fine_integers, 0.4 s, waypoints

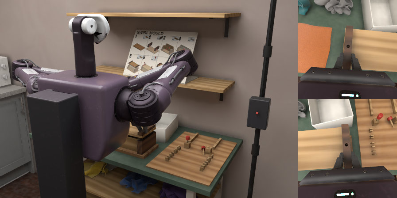R 454 4 1002, 46 -2 -89, -4 -100 0, 24. L 464 263 1002, 47 -2 -88, -4 -100 1, 24. Base. Camera -697 -656 1588, 84 46 -30, 48 -88 0
45386,362,100183,30381,-541,7456,2359,46427,26344,100236,30333,-520,7608,2359,0,0,0

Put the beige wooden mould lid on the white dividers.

45389,128,100205,30362,-599,7505,34,46431,26102,100376,30380,-497,7629,0,0,28,1
